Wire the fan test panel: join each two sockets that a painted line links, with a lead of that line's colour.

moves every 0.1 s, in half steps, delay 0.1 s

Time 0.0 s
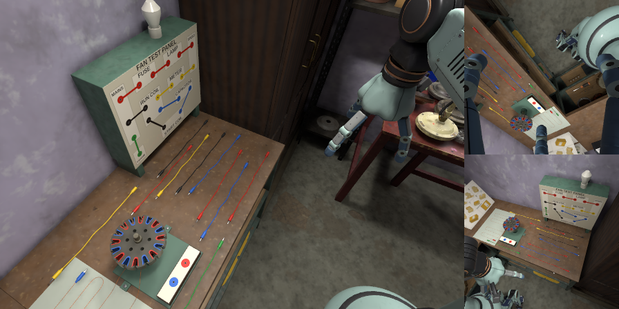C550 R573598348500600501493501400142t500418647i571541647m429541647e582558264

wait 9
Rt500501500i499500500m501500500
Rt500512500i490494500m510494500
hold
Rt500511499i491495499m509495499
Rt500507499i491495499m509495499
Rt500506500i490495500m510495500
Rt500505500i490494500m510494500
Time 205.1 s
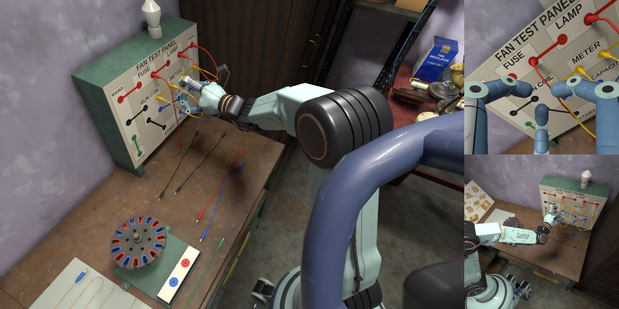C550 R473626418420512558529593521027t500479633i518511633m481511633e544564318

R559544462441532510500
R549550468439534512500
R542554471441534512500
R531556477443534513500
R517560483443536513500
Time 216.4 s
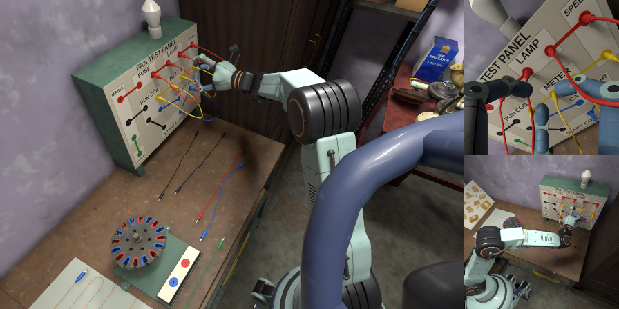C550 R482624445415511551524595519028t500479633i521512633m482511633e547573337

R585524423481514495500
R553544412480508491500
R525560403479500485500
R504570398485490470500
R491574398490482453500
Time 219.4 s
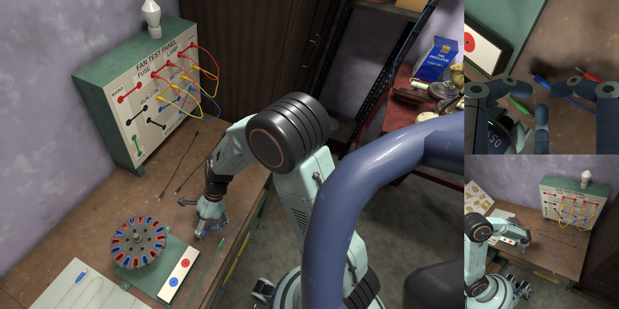C550 R488709342484594469541535585027t500479633i519511633m482511633e523576327

R495526493
R500520498
R500510500
hold
hold
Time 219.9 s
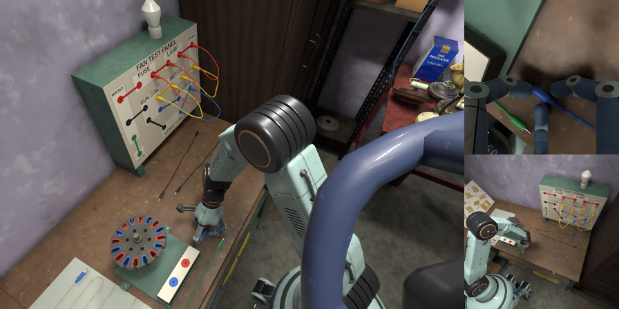C550 R487714341484594469541535585026t500479633i519510632m482510632e521579329

Rt500504500i496499501m504499501
hold
Rt500504500i496499501m504499501
Rt500498500i496498500m504498500
Ri496498500m504498500
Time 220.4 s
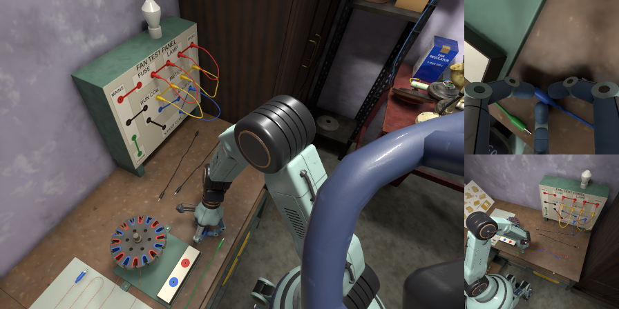C550 R487714341484594470541535585018t500483632i515508632m486508632e521579329

Ri496498500
Ri496499501m503498501
Rt500502500i499500500m501500500
Rt500504499i497499498m503499498
Rt500504498i497499497
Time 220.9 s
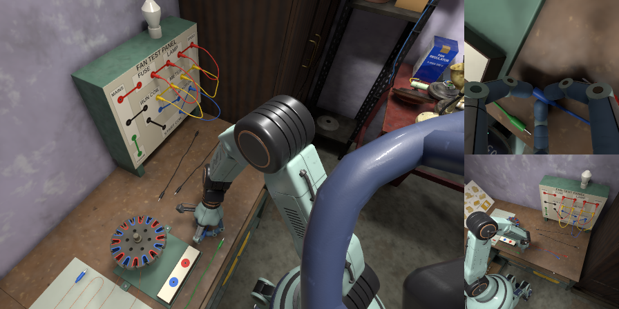C550 R487714341484594469541535585014t500481632i512505632m489506632e521579329

Rt500504498i495499497m504498497
Rm504498498
Ri496499498
Rt500502500
Rm505498498
hold
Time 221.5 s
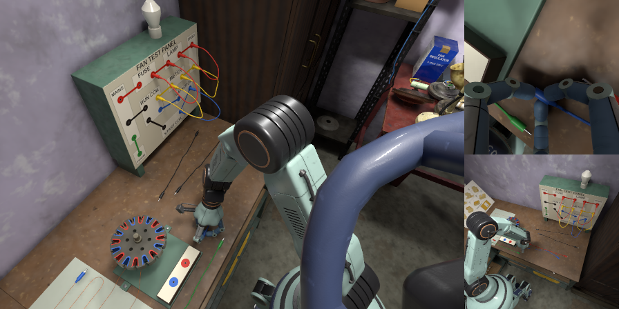C550 R487714341484594469541535584012t500483631i511506632m489506632e521579329

hold
R500484500502500502500
R500466502505500505500
R499448506510502509500
R496436515512508512500i495499497
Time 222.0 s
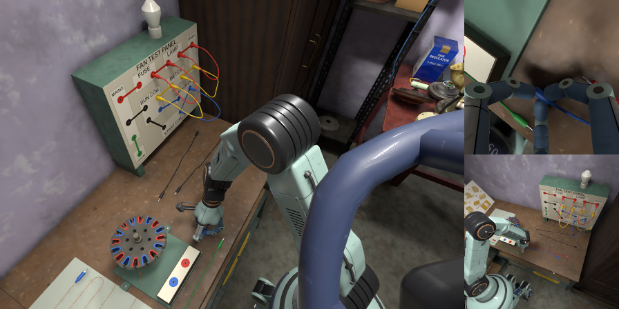C550 R487710341481594472540534585012t500483632i511506632m489506632e526574324

R489438542511528516500m505499497
R483454570508548521500
R480474586506560523500
R478492587503562520500
R476500587501564518500
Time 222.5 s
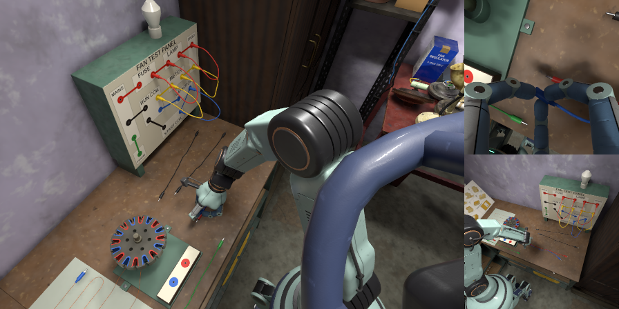C550 R482697357458590491563536568012t500483632i511506632m489506632e533569322

R477502583499560518500
R478502579497558521500i495499498
R478502579494558523500
R478504579490556526500
R478504579489554530500
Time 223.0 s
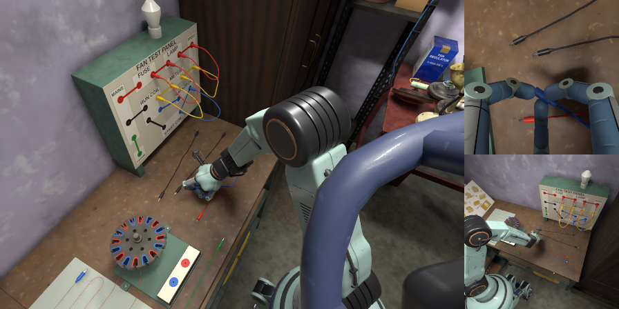C550 R475697380443581515581553525012t500483632i511506632m489506632e531574330

R478504579490552536500i495499497
R478504577491548542500
R477504581494546548500
R475504585496544551500
R474506587504540552500
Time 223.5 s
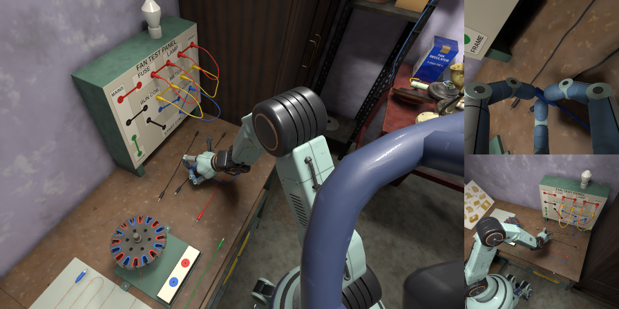C550 R469697402428559537557580484012t500483632i511506632m489506632e527585343

R472508590512538551500m506499496
R466514591518530546500
R457518586520520535500
R453522571518508523500
R452526550512500512500
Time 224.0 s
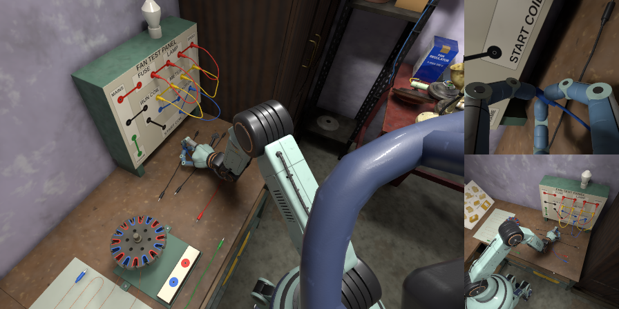C550 R459699427424523560518597485012t500483632i511506632m489506632e519607357

R455526534509498507500
R461522521507496505500
R477514508i495500498
R492504501
Rt500501500
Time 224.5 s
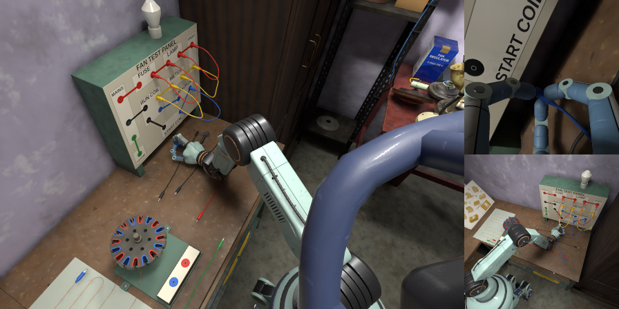C550 R450703434421516560513599491012t500483632i511506632m489506632e516617360

hold
R496502501t500502499i493499496m507498495
R487500506t500505497i490496493m511496492
R478500512500500502500t500507496i487495491m513495490
R474500514
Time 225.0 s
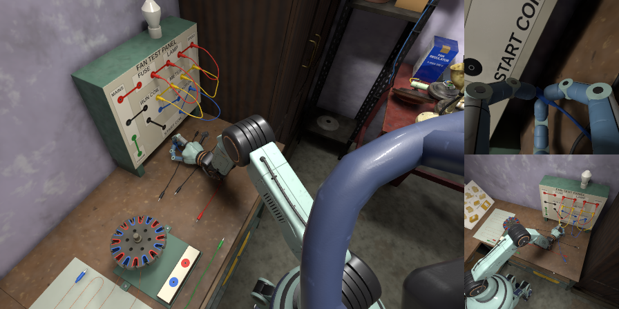C550 R448703435421515560513599491011t500484632i511506632m489506632e515618360

R474498512502500502500
R485490507505500505500
R498484500508500509500
R504480499508500511500
R502480500508500511500
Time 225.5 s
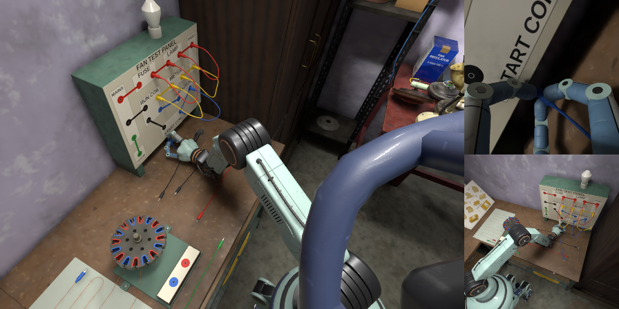C550 R444701437421509560508600495010t500485632i511505632m489506631e514620360

R502478500510500511500t500505496i488495492m511494492
R502482498508500511500t500502499
R502486500505500507500
R504492497i488495491
R520492489498502498500
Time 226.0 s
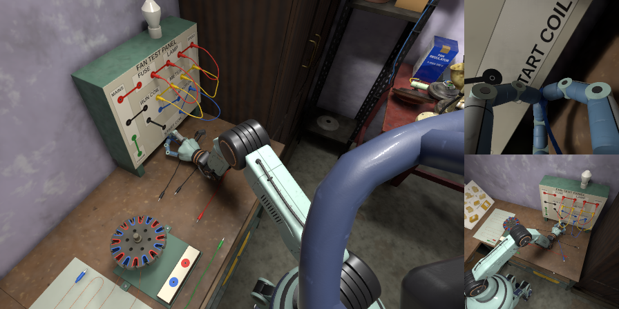C550 R445697436420500561500600500007t500490629i511505632m488505632e514621361

R539488479493504493500t500502498
R554470471494502487500
R560446468501498482500i489496492
R554422473512492474500
R547402478523486466500
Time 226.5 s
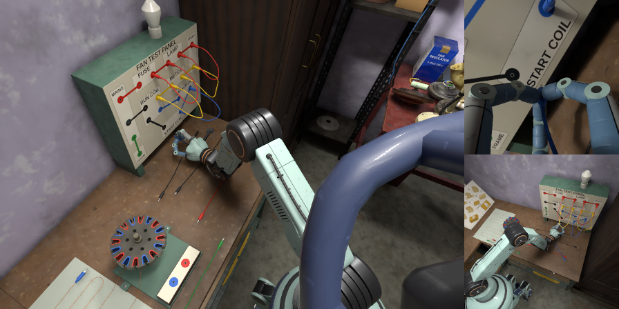C550 R457688430421509561511599500006t500489629i511503631m489504631e522602355

R545394489533482464500
R549400504539480463500
R554438544539484465500
R554474584538490470500
R533496600530496483500t500504499i486495492m514495492
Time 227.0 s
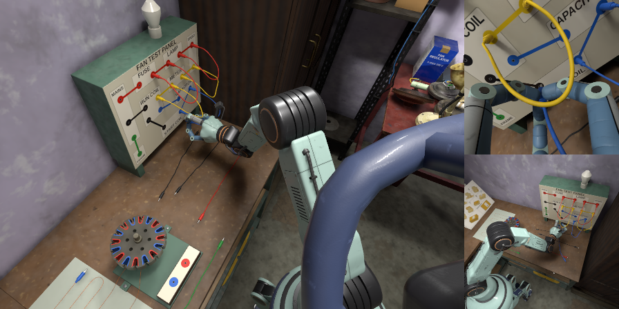C550 R471666434418517554540585534006t500489629i511503631m489504631e535587350

R507500594521498494500
R475502571514496502500i486495491
R453502546511496506500t500505497i485495490m515494490
R446502531511494506500
R457500521509496505500
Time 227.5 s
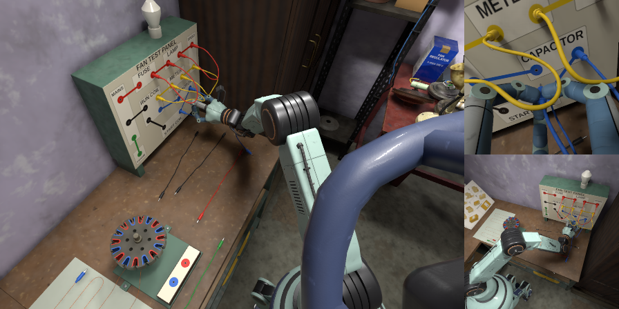C550 R467665453416510553540577550006t500489630i511503633m489503633e534600360

R477500510t500506497
R492500503
R498500500500500500500
hold
hold
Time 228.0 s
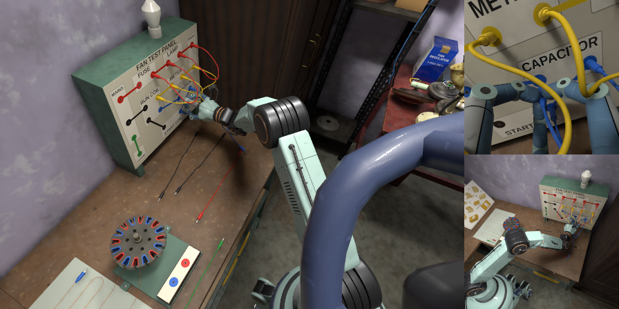C550 R462665455415507552538576553006t500490630i511503633m489503633e532603361

hold
hold
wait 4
R498500500497502496500
R496500503493504495500
R492498503
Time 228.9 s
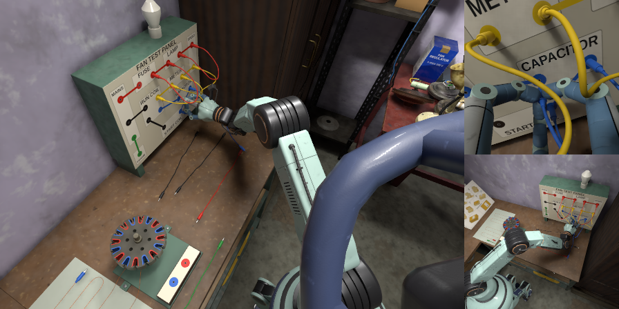C550 R462665456416510553541576550006t500490630i511503633m489503633e532602361

R489500506
R487500506
R489500506
hold
hold
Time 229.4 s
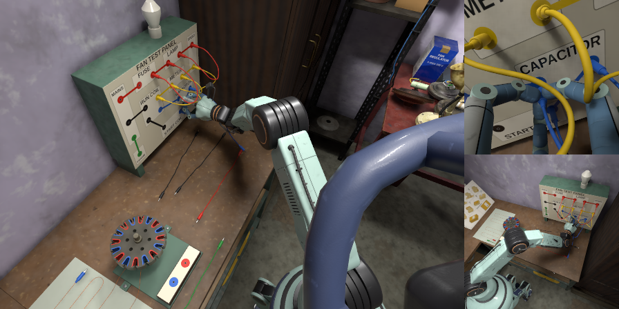C550 R460665457416510553541577550006t500490630i511503633m489504633e531602361

R492500503
hold
R490500504
R487500506
hold
hold
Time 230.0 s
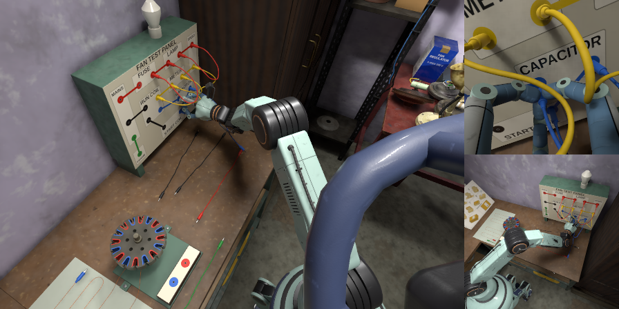C550 R460666457416510553541577550006t500490630i511503633m489504633e531603361

hold
hold
R500500500
R506500497
R511500494
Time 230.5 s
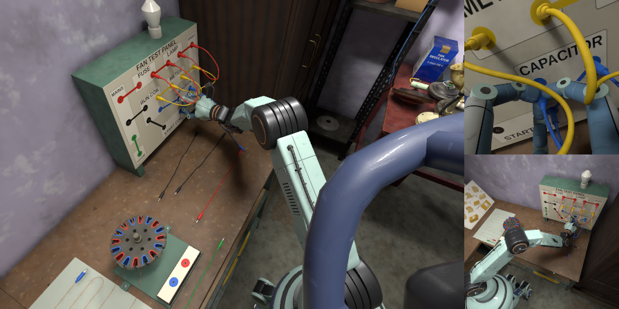C550 R460666457416510553541576550006t500490630i511503633m489503633e531603361

R515500493
hold
hold
hold
hold
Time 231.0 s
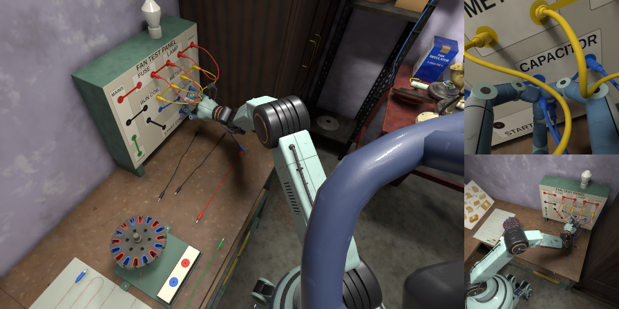C550 R462666456416510553541576550006t500490630i511503633m489503633e532602361

hold
hold
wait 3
R498498500503498504500
R496498501505496507500
R490500504503496506500
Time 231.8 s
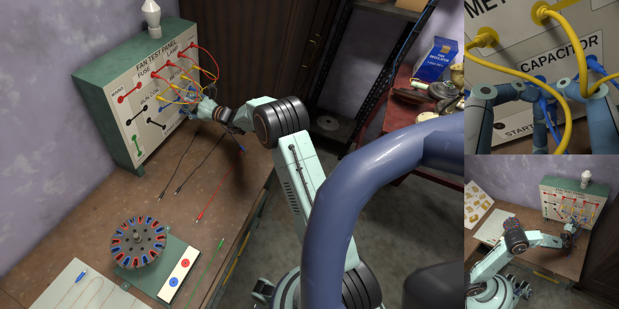C550 R461665456415507552538577552006t500490630i511503633m489503633e532603361

R489498506
R492500503
R496500501
R498500500
hold
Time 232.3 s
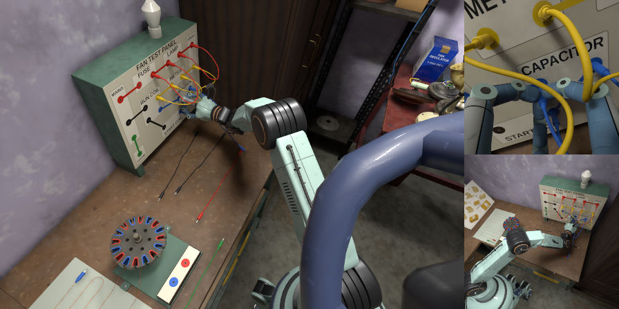C550 R460665457415506552537577552006t500490630i511503633m489503633e531604362

hold
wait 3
R498500500
R496500503
R494500503
R494500503
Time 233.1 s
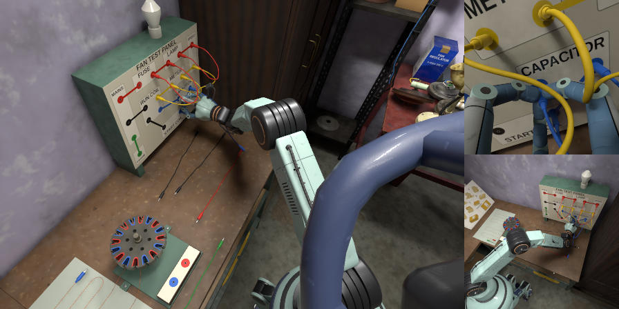C550 R459665457415506551537577552006t500490630i511503633m489503633e531605362

hold
R496500501
hold
R496500503
hold
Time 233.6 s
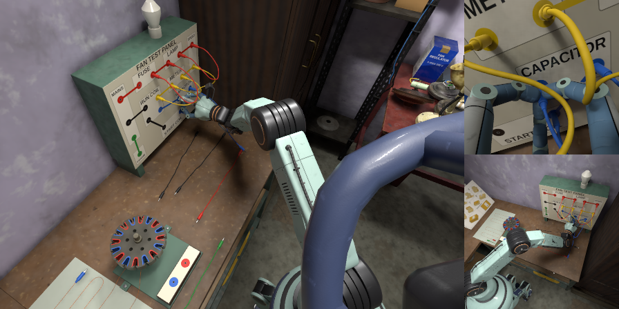C550 R459665457415506552537577552006t500490630i511503633m489503633e531605362

R496500503
hold
R498500500
hold
R498502500
R500500498
